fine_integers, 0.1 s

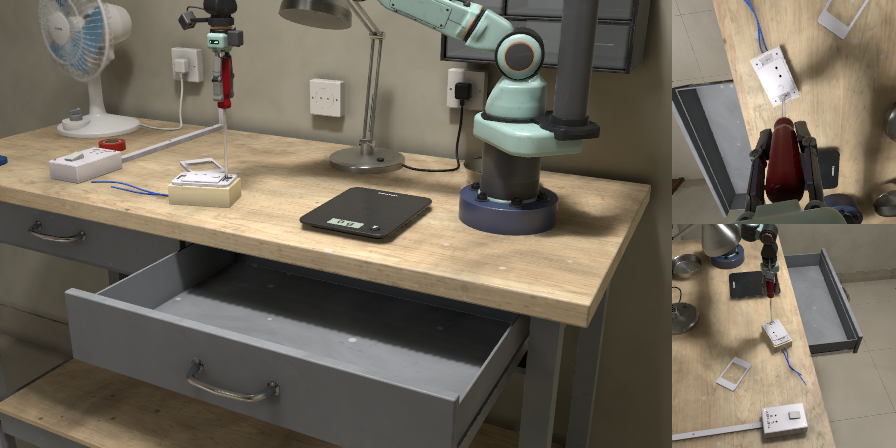R 456 -241 365, 2 -1 -100, -60 -80 0, 27. Camera 658 1141 617, -27 -90 -35, -96 29 0
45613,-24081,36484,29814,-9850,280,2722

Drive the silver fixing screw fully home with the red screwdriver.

45710,-24109,35684,29632,-10366,6,0
